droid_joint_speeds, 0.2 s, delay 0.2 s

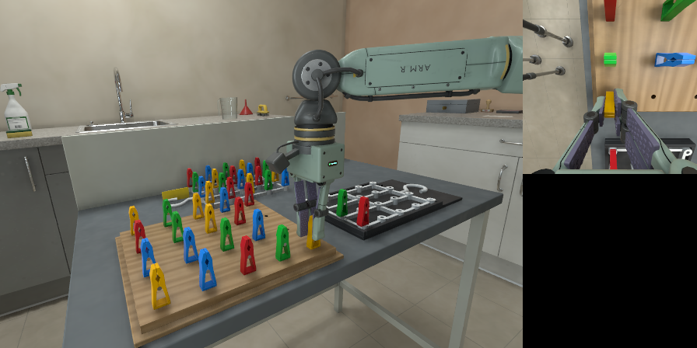R joints 53 108 -77 128 -68 89 -36, 574 91 59, 0 0 -100, 92 39 0, 13. Torso joints 546. Camera 146 228 281, 96 -11 -27, -13 -99 -4

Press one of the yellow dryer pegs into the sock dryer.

[0.01, 0.05, 0.11, -0.05, 0.11, 0.07, -0.02, 0.94, 0.000]
